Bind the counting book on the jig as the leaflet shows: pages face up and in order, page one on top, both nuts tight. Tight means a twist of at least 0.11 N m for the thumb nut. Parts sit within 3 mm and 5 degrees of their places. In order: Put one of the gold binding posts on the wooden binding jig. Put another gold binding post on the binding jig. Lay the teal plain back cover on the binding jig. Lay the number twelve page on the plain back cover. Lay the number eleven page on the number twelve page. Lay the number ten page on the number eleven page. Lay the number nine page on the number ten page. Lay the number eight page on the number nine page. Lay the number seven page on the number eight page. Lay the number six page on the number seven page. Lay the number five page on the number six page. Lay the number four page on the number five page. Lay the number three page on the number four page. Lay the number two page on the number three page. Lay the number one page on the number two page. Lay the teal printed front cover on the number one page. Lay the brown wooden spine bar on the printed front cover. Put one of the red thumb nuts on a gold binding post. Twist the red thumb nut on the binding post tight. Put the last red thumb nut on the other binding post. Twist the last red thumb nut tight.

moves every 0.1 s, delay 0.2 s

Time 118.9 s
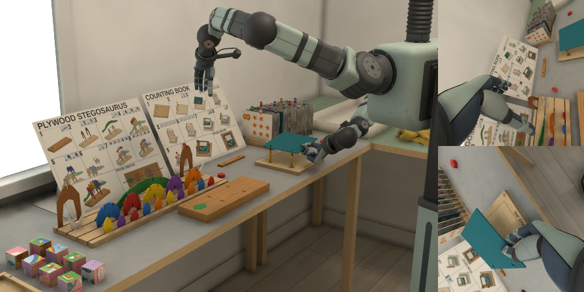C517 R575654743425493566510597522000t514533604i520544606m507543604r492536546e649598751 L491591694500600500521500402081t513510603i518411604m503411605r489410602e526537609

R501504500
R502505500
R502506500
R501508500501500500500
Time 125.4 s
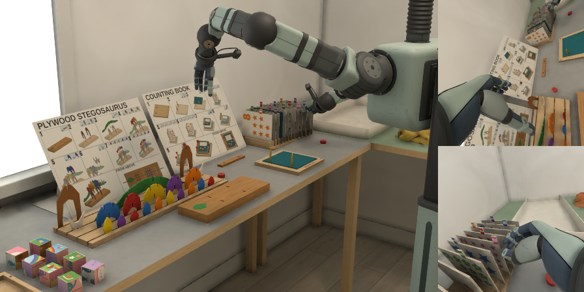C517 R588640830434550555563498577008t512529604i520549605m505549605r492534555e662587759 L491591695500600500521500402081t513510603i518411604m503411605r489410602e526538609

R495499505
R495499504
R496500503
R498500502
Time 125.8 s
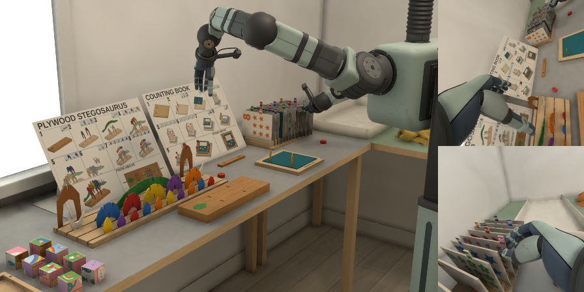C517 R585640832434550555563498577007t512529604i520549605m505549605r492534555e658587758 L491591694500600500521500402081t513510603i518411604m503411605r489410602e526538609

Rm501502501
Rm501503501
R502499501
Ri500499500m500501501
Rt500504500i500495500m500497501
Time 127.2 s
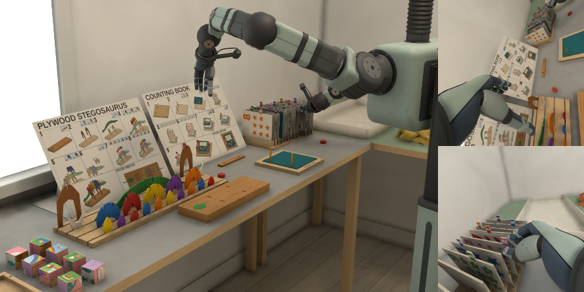C517 R583640833434550555563498577000t512533604i519543605m505543605r492534553e656588757 L491591694500600500521500402081t513510603i518411604m503411605r489410602e526538609

R501483500r500500498
R501478499
R501475499r500500498
R502476500
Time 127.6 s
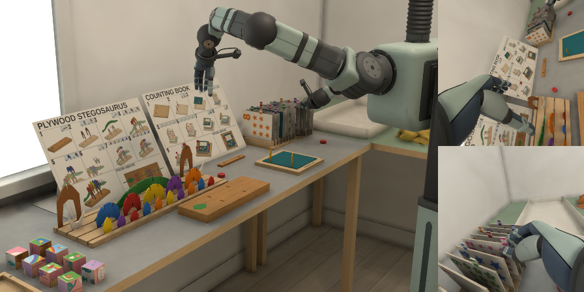C517 R583635834434550556564498577000t512533604i519544605m505543604r492534550e657586758 L491591695500600500521500402081t513510603i518411604m503411605r489410602e526538609

R501480500
R501487499t501514494i499493497r500501499
R501493499
hold
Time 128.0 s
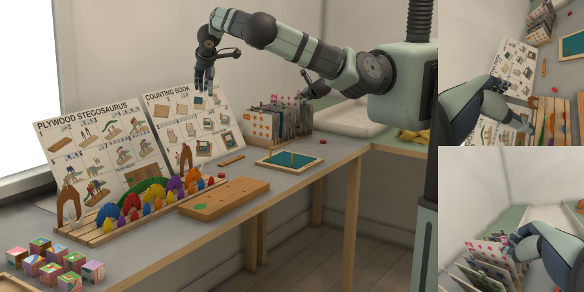C517 R583627834434550555564499577000t513533604i519544605m505543604r492534549e660581760 L491591694500600500521500402081t513510603i518411604m503411605r489410602e526538609

hold
R502486500m499493497r500501499
R502470500
R501456499
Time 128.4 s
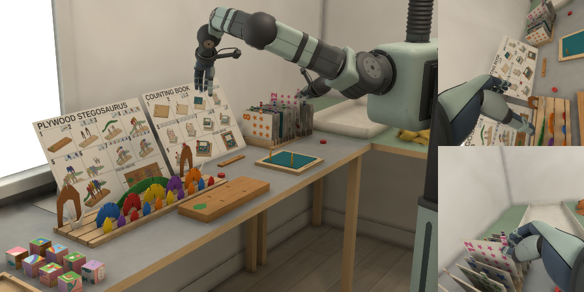C517 R583625833434550555564499577000t513533604i520544605m505543604r492535548e660580760 L491591695500600500521500402081t513510603i518411604m503411605r489410602e526538609

R502450498
R503449496500499502500
R505453491499498505500
R510474482497496510500
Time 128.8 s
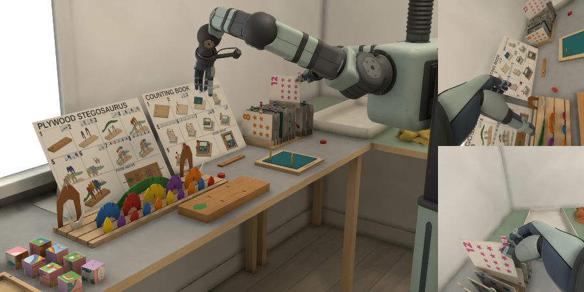C517 R584608833434550555564499577000t512533603i520544605m504543605r492536547e663574761 L491591694500600500521500402081t513510603i518411604m503411605r489410602e526538609

R513494472495495514500
R513507467492495515500
R510511465489496515500
R507514465487497514500
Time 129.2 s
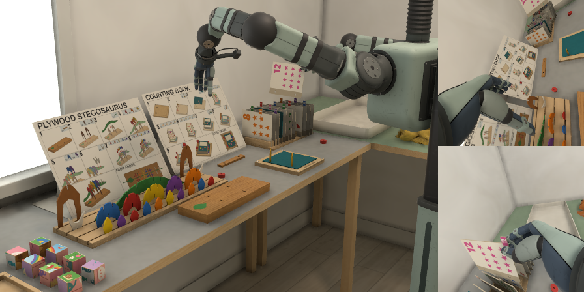C517 R587597824423541549558513580000t512533603i520544605m504543605r492536547e673571763 L491591694500600500521500402081t513510603i518411604m503411605r489410602e526538609

R504515465486498513500
R502517466484499511500e507516498
R501518468484499510500
R500520468484500510500
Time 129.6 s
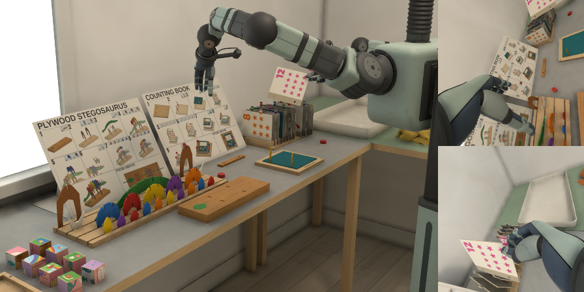C517 R589603808414533538549540577000t512533604i520544605m504543605r492536547e682577762 L491591695500600500521500402081t513510603i518411604m503411605r489410602e526538609

R500520468484500509500t500514494
R500521468483499509500
R500522469483499509500
R499523469483499509500
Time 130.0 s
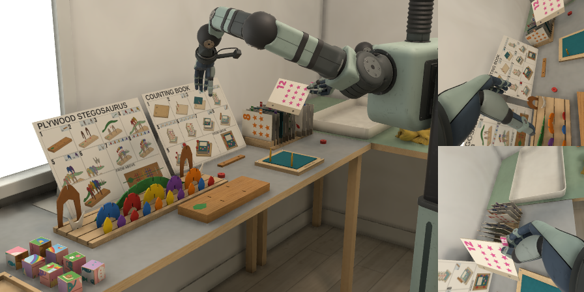C517 R588612794409528530541564564000t512533603i520544605m504543605r492536547e684583761 L491591695500600500521500402081t513510603i518411604m503411605r489410602e526537609

R498523469484500510500
R499525468484500510500
R499526469484499510500e513521491
R499528468484498511500e515523489
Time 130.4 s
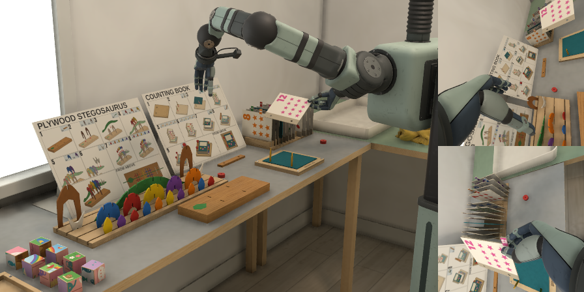C517 R587623780405521524530584546000t512533603i520543605m504543605r492536547e688589759 L491591695500600500521500402081t513510603i518411604m503411605r489410602e526537609

R500529469485498511500e516522487
R501530469486498512500e518523485
R501530471488498513500
R502526476491499512500
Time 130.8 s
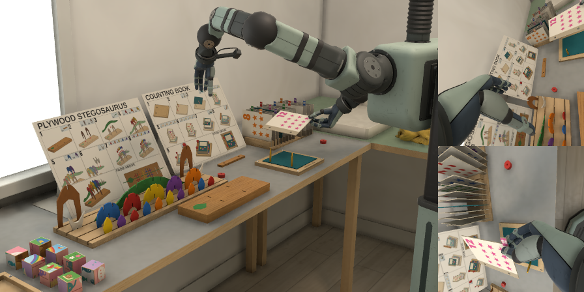C517 R585635766402510517514596525000t512533603i520543605m504543605r492536547e694598754 L491591695500600500521500402081t513510603i518411604m503411605r489410602e526537609

R502518483494500509500
R502509492498500505500
R501503497
hold
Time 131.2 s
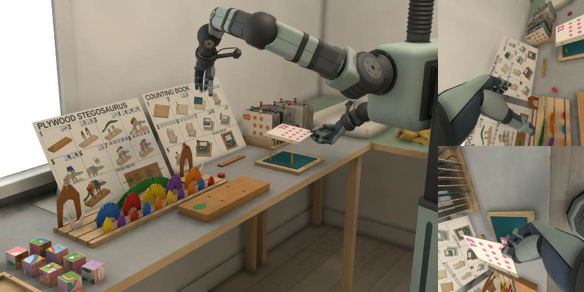C517 R586645757401497516499599513000t512533604i520543605m504543605r492536547e700606748 L491591694500600500521500402081t513510603i518411604m503411605r489410602e526538609

hold
R500501497498499499500
R500505494497498497500
R501516495498498497500
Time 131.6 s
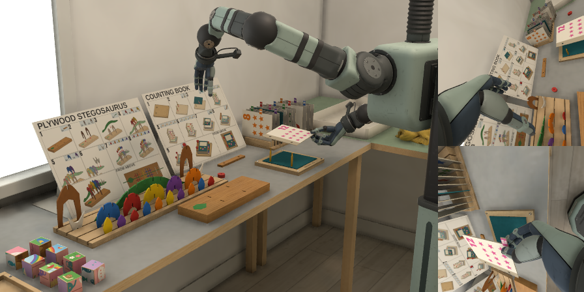C517 R586645756401497515499599513000t512533604i520543605m504543605r492536547e701607747 L491591695500600500521500402081t513510603i518411604m503411605r489410602e526538610

R501524498
R501519500
R501511499
R501505500
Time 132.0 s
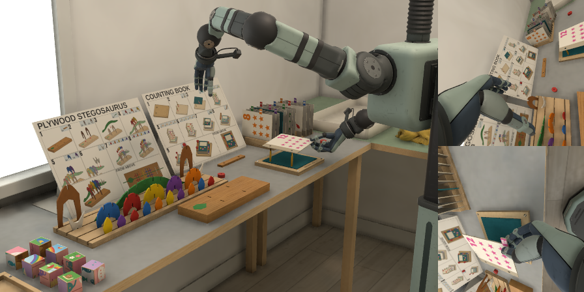C517 R586653755401501513502599510000t512533604i520543605m504543605r492536547e699608747 L491591695500600500521500402081t513510603i518411604m503411605r489410602e526538610

R501506500
R501507499501500499500
R501508499e498506496
R501505499501500499500
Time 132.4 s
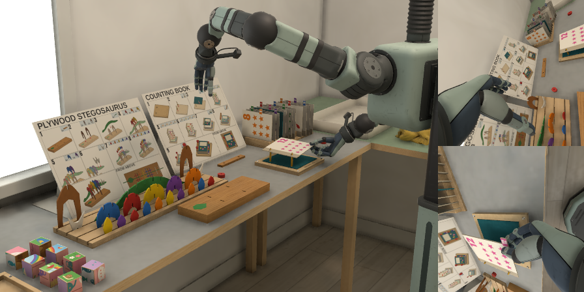C517 R586656755401500513502599511000t512533604i520543605m504543605r492536547e699610746 L491591694500600500521500402081t513510603i518411604m503411605r489410602e526538609

hold
hold
hold
R501503501499500496500t500508498i499497499m500496498
R501506501499501492500t500499500i500499500m500499500
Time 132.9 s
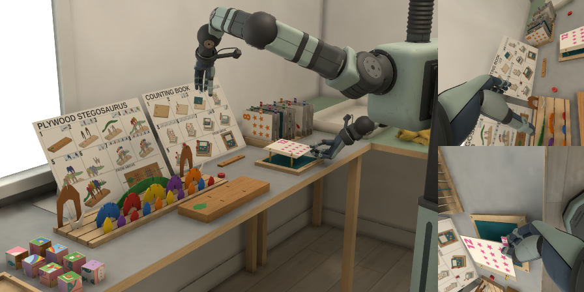C517 R586658755401502513503599512000t512533604i520543605m504543605r492536547e698611745 L491591695500600500521500402081t513510603i518411604m503411605r489410602e526537609

R500505500504501489500i500501500m500501500
R500503498508501487500
R499502497508501486500t500500499i500501500m500501500
R499503497506502484500i500502500m500502500
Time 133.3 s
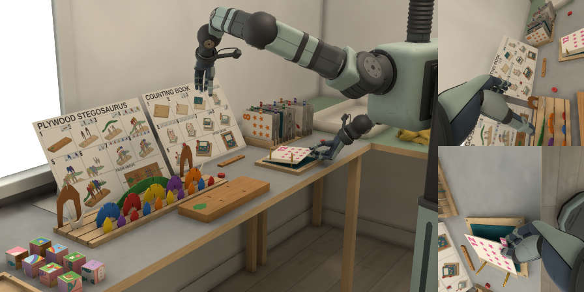C517 R586661755402512514514598513000t512531604i520544605m504544605r492536547e695611747 L491591695500600500521500402081t513510603i518411604m503411605r489410602e526537609

R499503498501503484500t500499500
R499502500497504484500
R500501500495504485500e463501501
R502501500495504486500t500501500
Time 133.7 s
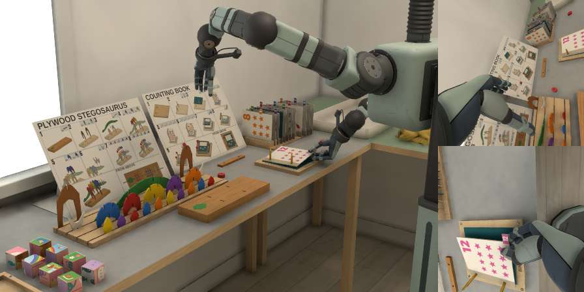C517 R585663754407533519536591520003t512531603i520546605m504545605r492536547e684610749 L491591694500600500521500402081t513510603i518411604m503411605r489410602e526537609

R508501501497503490500t500502500
R514500504499501495500e498492505
R521502506497500500500e519490507
R526503508496500503500i500499500
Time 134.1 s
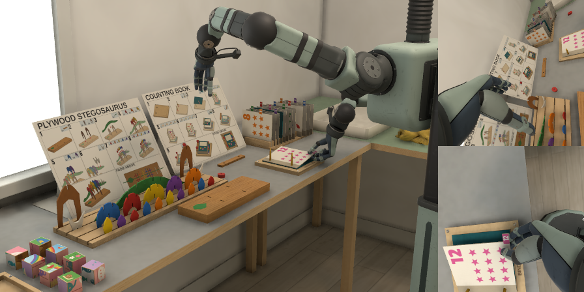C517 R586664755417551521554583512003t512531604i520547605m504546605r492536547e672610750 L491591694500600500521500402081t513510603i518411604m503411605r489410602e526538609

R524497510499499502500
R517488513505498499500i500501500m500501500r500499501
R508483518511497497500t500499500m501503500r500499504
R502483523515497496500i500502500r500498505
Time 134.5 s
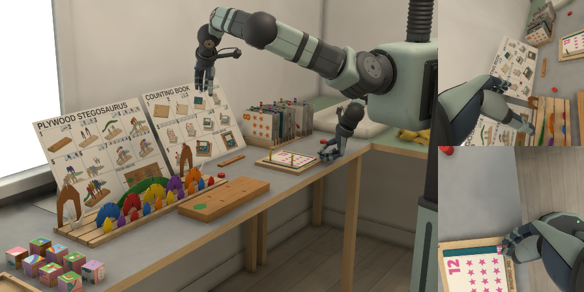C517 R596664759416551519553584509002t512532604i520546605m504546605r492536547e682606752 L491591695500600500521500402081t513510603i518411604m503411605r489410602e526537609

R497483525516496495500t501498500r500499505
R494483526517495494500r500500504
R491484526517495494500t501499500r500500503
R488485525516496493500t500499501r500500502e481494504
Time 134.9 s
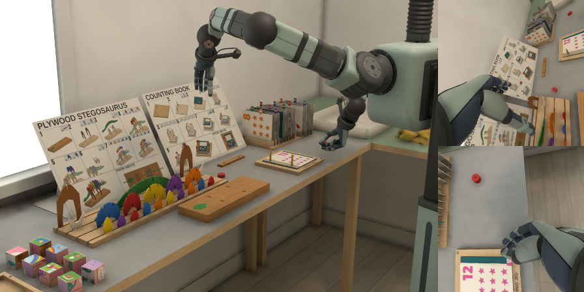C517 R598658767418551525556579525005t512531604i520548605m505549605r492534551e682601755 L491591694500600500521500402081t513510603i518411604m503411605r489410602e526537609

R485486524515496493500e478495502
R483486524516496493500e478492502
R481487524516496492500e476491501
R480487523516496492500
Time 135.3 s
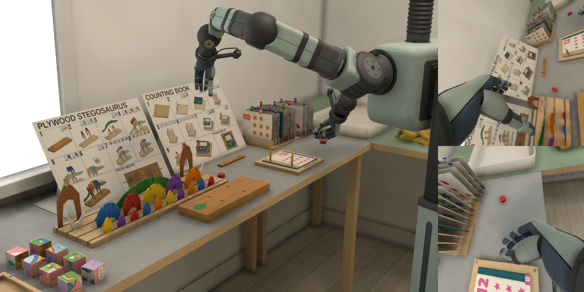C517 R592650780421553532562561550007t513529604i520548605m505549605r492534555e674598757 L491591694500600500521500402081t513510603i518411604m503411605r489410602e526538609

R480489522516496492500
R479490521515497492500
R479490520515497491500
R479491518515497491500
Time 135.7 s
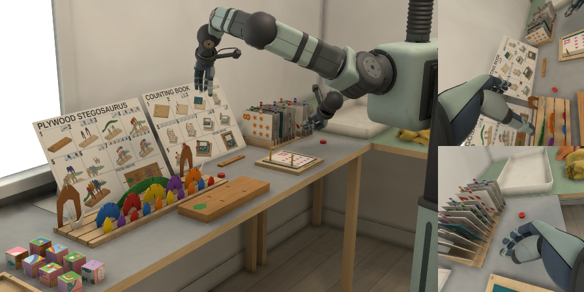C517 R583645791426554540564539566007t513529605i520548605m505549605r492534555e663593757 L491591694500600500521500402081t513510603i518411604m503411605r489410602e526537609

R480492517516497492500
R483493514515498493500
R487494511513499495500
R491496508509499496500
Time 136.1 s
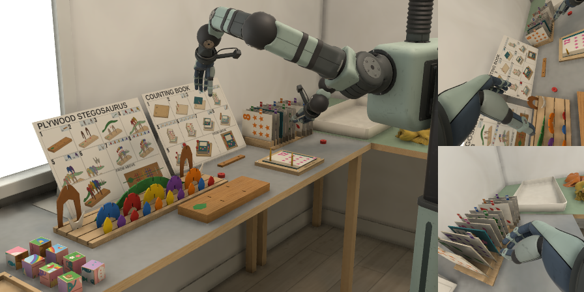C517 R573641800431553549565514575007t513529605i520548605m505549605r492534555e651587755 L491591694500600500521500402081t513510603i518411604m503411605r489410602e526537609

R497497504505499498500
hold
hold
hold
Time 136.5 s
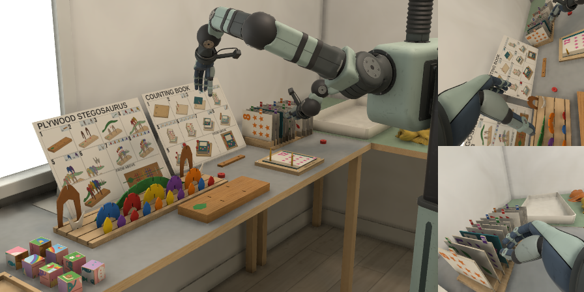C517 R569639804434550556564498577007t513529605i520548605m505549605r492534555e644585753 L491591694500600500521500402081t513510603i518411604m503411605r489410602e526537609

R496501503
R492502506499500500500
R492501506
R494501505
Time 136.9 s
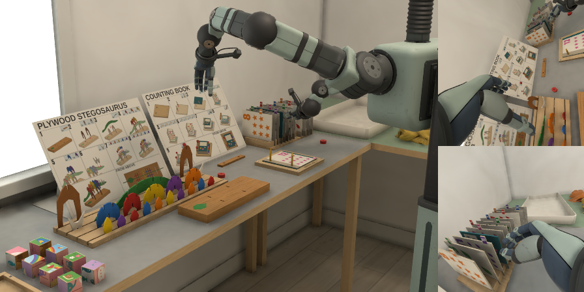C517 R568639805434550556564498577007t513529605i520548605m505549605r492534555e643585752 L491591694500600500521500402081t513510603i518411604m503411605r489410602e526537609

R494501505
R494500505
R494499505
R495499504
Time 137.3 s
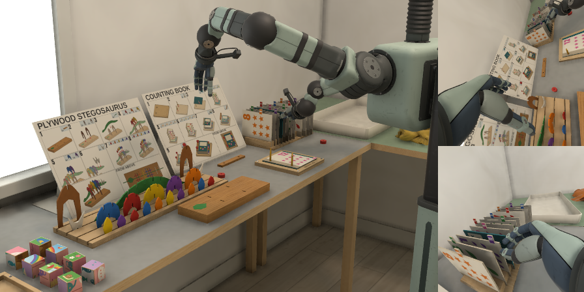C517 R564640808434551555564499577007t513529605i520548605m505549605r492534555e639585750 L491591694500600500521500402081t513510603i518411604m503411605r489410602e526537609

R496499503
R497499503
R499499502
hold
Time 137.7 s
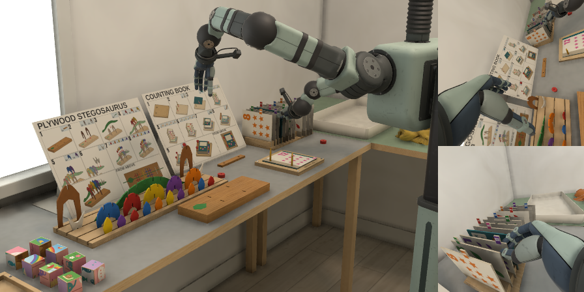C517 R561640810434551555564499577007t513529605i520548605m505549605r492534555e636585748 L491591694500600500521500402081t513510603i518411604m503411605r489410602e526537609

hold
Rt500502500i500499500m500499500
Rt500506500i500496500m500496500
hold
Rt500506500i499495500m500495500
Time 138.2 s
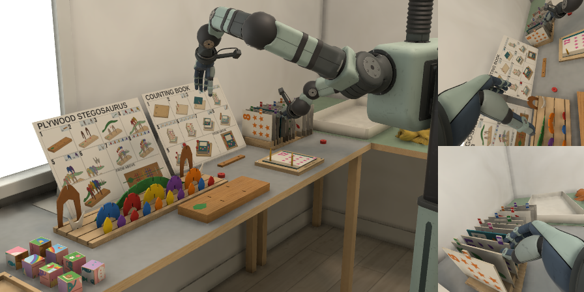C517 R560640811434551555564499577005t513530605i520548605m505548605r492534555e635586747 L491591694500600500521500402081t513510603i518411604m503411605r489410602e526537609

Rt500502499i499498500m500499500
Rt501508497i499497499m500498499
Rt502515493i498495497m500495496r500500498
Rt502518492i498493496m500493495
